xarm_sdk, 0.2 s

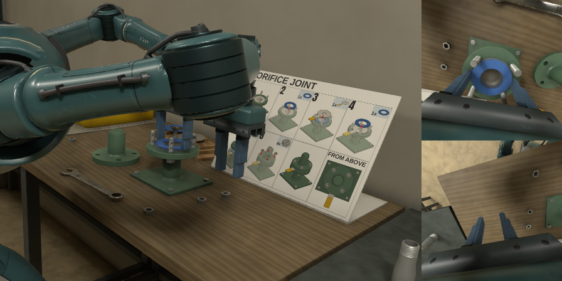R 416 -207 140, 0 -1 -100, -34 94 -1, 34. L 411 90 105, 0 0 -100, -35 94 0, 85. Base. Camera 53 -894 412, 41 87 -28, 91 -40 8
right.set_servo_cartesian([416.3, -206.6, 139.7, -179.7, 0.0, -160.4])
right.set_gripper_position(266)
left.set_servo_cartesian([411.4, 89.8, 104.8, -179.9, 0.0, -159.8])
left.set_gripper_position(658)
base.move(0.0, 0.0, 0.0)

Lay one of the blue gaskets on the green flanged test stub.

left.set_servo_cartesian([411.5, 89.9, 101.1, -179.8, 0.1, -159.8])
left.set_gripper_position(634)
base.move(-0.1, 0.1, 0.0)
